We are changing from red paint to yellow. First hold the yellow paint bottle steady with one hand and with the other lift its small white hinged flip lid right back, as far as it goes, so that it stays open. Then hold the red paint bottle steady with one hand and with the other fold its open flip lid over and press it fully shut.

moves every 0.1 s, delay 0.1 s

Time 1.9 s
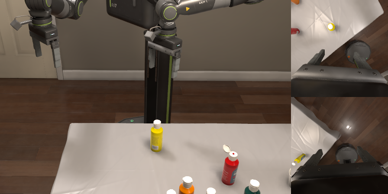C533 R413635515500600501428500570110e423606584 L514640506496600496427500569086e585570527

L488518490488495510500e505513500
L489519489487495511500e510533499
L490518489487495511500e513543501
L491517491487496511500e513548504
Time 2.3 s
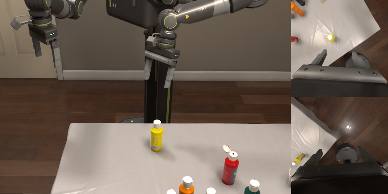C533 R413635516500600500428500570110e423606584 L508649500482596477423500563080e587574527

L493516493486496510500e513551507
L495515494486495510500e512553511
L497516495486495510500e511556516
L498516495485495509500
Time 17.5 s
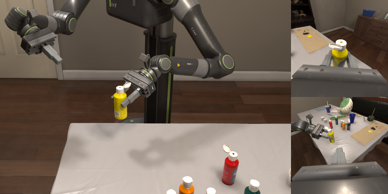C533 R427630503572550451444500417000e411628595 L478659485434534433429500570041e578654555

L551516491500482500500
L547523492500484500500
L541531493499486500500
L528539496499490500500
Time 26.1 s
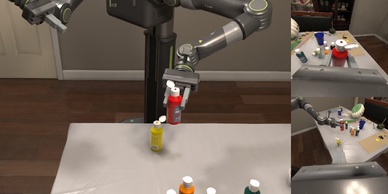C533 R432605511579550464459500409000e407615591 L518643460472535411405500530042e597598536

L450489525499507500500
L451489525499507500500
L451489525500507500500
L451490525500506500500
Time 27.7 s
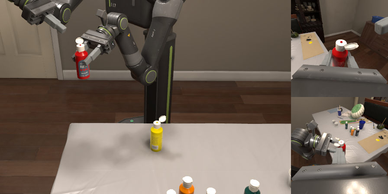C533 R432605512579550464459500409000e408615591 L444627500448535422417500556042e499672567

hold
R500500503
R502503507
R506507512
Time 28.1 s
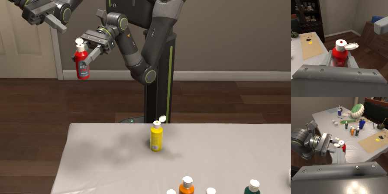C533 R432605511579550464459500409000e408615591 L444627500447534422417500556042e499672567

R509511514
R511513513
R514513509
R515512504
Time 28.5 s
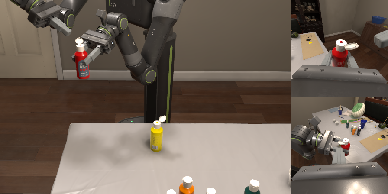C533 R436610516579550464458500409000e411624593 L444627500447534422417500556042e499672567

R514510499
R512507496
R509504497
R506501498
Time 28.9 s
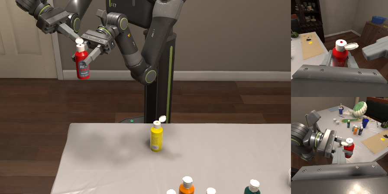C533 R442615515579550464459500409000e417628593 L444627500448534422417500556042e499672567

R504498498 L500498502
R502494499
R501492499
R501491498
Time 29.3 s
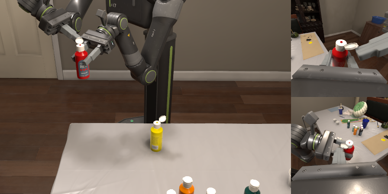C533 R444614514579550464459500409000e418627592 L444627500448534422417500556042e499672567

R502491496
R503491494
R505491492
R507492490
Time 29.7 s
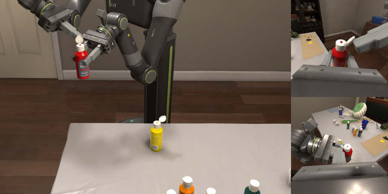C533 R444611511579550465459500409000e417622590 L444627500447534422417500556042e499672567

R507494490
R506496492
R505499494
R504502495
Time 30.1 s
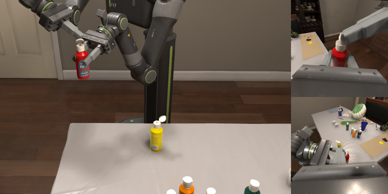C533 R447608506579551465459500409000e418617588 L444627500448534422417500556042e499672567

R502503497
R501503499
R500503501
R500503502
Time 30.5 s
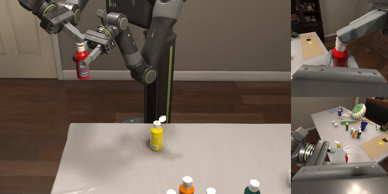C533 R448610504579550464459500409000e419616587 L444627500448534422417500556042e499672567

R500502502
hold
R500501502
R500500502500500500500
R498495504
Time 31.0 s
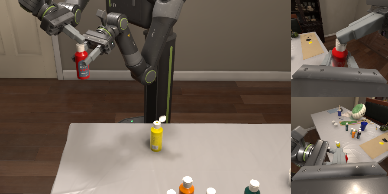C533 R448611503579550464459500409000e419616587 L444627500448535422417500556042e499672567

R494489505
R486486509
R478487513
R474491515
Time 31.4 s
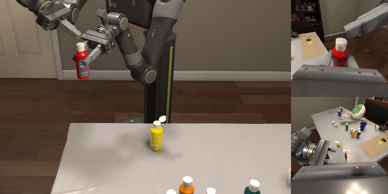C533 R444607506579550464459500409000e416615588 L444627500447534422417500556042e499672567

R474495515
R478498513
R484499510
R493499506
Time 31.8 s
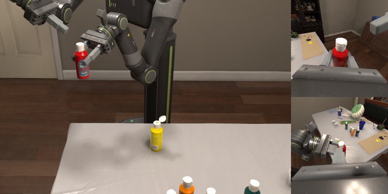C533 R433605511579550464459500409000e409615590 L443627500447534422417500556042e499672567

hold
hold
L509501495
L519504488
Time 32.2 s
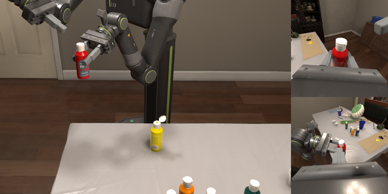C533 R432605512579550464459500409000e408615591 L444627500447534422417500556042e499672567

L531507481500498500500
L540509477500497500500
L544509476500497500500
L546508476500496500500
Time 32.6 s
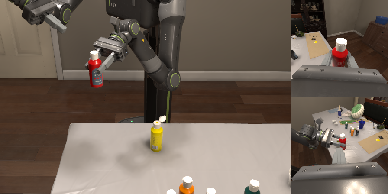C533 R432605511579550464459500409000e408615591 L458631490450534421415500553042e522671552

L546507476499495500500
L547507476499494500500
L547507477500494500500
L547507478500494500500
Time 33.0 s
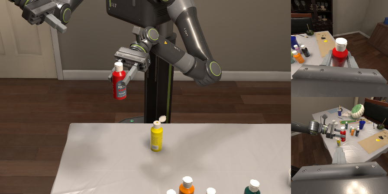C533 R432605511579550464459500409000e408615591 L479635479456534417412500547042e560656539

L548507478500494499500
L548507479499494499500
L548507479499493500500
L548508479500493500500
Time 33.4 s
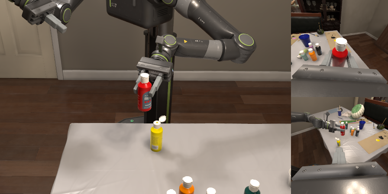C533 R432605511579550464459500409000e408615591 L500639468464534413408501539042e588628537

L549508479500493500500
L550508480500493500500
L550508481500493500500
L549508482500493500500
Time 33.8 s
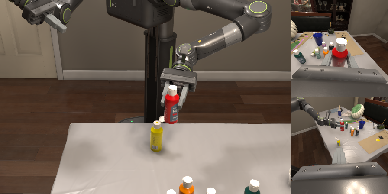C533 R432605511579550464459500409000e407615591 L521644458472534410404501529042e597598536

L549509482500493500500
L550510482500493501500
L550513483500492501500
L549516485500492500500
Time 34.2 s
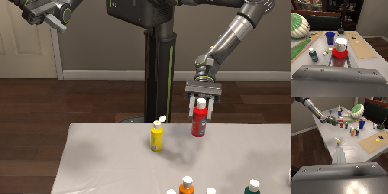C533 R432605511579550464459500409000e407615591 L542649449481534408402500520042e595581534

L546521486500493500500
R500499502 L541526487500494500500
L534534490499495500500
L526541494499497500500
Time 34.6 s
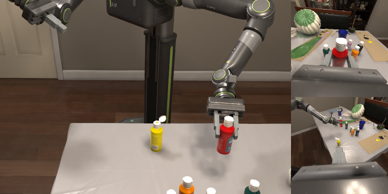C533 R432605511579550464459500409000e407615591 L562661441491534406400500510042e601597541

L515546498500498500500
L506547500
L500540502
L499531503
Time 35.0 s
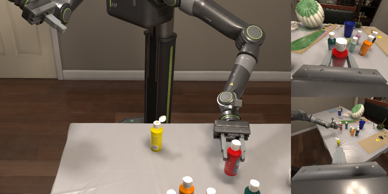C533 R432605511579550464459500409000e407615591 L568681439493534406400500507042e599624550

L499520502
L499512502500500500533
L500504502
hold
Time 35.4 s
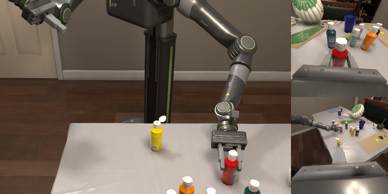C533 R432605511579550464459500409000e407615591 L567690440493534406400500507042e594635552

hold
L500499501
hold
hold
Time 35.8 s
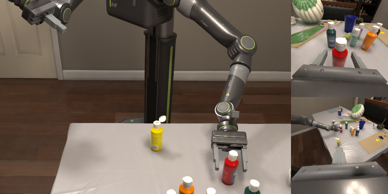C533 R432605511579550464459500409000e407615591 L567690440493534406400500507075e594636552

hold
R500499502500500500540 L501497514
R500499502500500500540 L502496528
R500499503499500500540 L503491540
R500499503499500500540 L503485547
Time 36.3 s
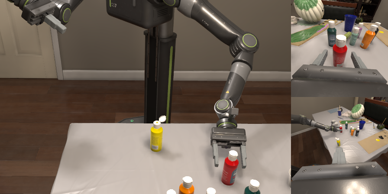C533 R432605511579550465459500409002e407615591 L568690445493534406400500507075e597633555

R500499503500500500540 L503480548
R500499502500500500540 L503477545
R500499501500500500535 L502479536
L501483525
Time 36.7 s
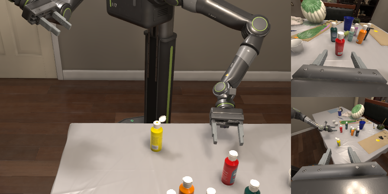C533 R432605512579550464459500409059e407615591 L570682466493534406400500507075e608617563

L500489512
L500496504
hold
hold
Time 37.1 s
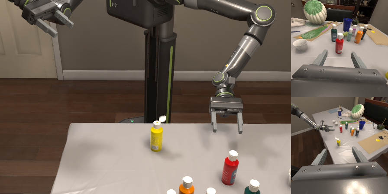C533 R432605511579550464459500409080e407615591 L570677472493534406400500507075e610608563

hold
L500498501
hold
hold
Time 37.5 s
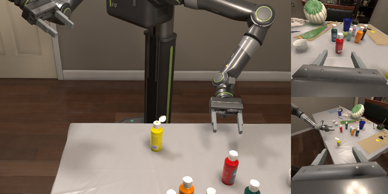C533 R432605511579550464459500409080e407615591 L570677472493534406400500507075e610608563

hold
hold
hold
hold
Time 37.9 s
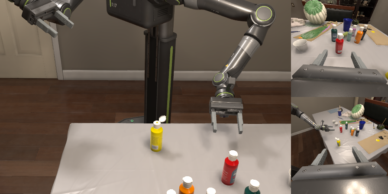C533 R432605511579550464459500409080e407615591 L570677472493534406400500507075e610608563

done
